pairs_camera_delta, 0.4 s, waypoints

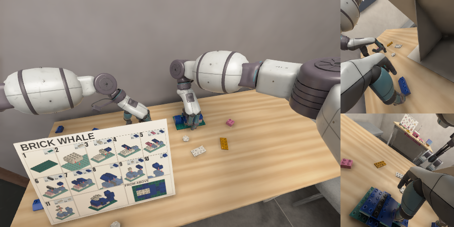R 98 34 712, -1 66 75, 25 73 -63, 50, tips 13 8 152, 21 102 154, 9 54 93. L -144 63 687, 0 68 73, -99 -9 8, 46, tips 21 -12 153, 21 -104 154, 9 -55 93. Base. Head 11 46. Camera 596, 0 -69 -72

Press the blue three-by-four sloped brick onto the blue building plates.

R: position x=+4 y=-5 z=-4 rotation rx=-3.0 ry=+1.0 rz=-0.2 grip=-9 thumb thumb_x=+14 thumb_y=+9 thumb_z=+2 index index_x=+0 index_y=+0 index_z=+0 middle middle_x=+0 middle_y=+0 middle_z=-1 | L: position x=+1 y=-1 z=+3 rotation rx=-0.2 ry=+0.0 rz=+0.0 grip=+1 thumb thumb_x=+0 thumb_y=+0 thumb_z=+0 index index_x=+0 index_y=+0 index_z=+0 middle middle_x=+0 middle_y=+0 middle_z=+0 | base forward=+0 left=+0 turn_left=+0.0 | head pan=-0.1 tilt=+0.1
